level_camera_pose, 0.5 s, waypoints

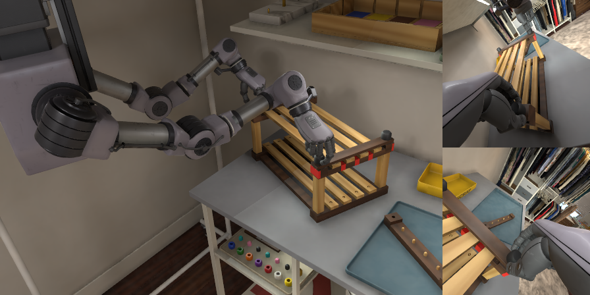R 213 691 988, 1 100 0, 58 -1 -82, 24, tips 15 27 125, 22 65 125, 5 66 126, -11 40 66, -27 38 59. L 46 692 1349, 0 100 1, -83 0 55, 24, tips 15 -27 125, 22 -65 126, 5 -66 126, -11 -40 66, -27 -38 59. Base. Camera 924, -6 54 84, 99 11 0
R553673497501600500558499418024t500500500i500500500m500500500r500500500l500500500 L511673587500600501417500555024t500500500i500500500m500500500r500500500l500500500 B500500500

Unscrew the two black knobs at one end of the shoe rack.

R553673497500600500589500455006t501520494i499489497m500490496r500500496l500500497 L512673587500600500400500510006t501481495i499511496m500510496r500499495l500500497
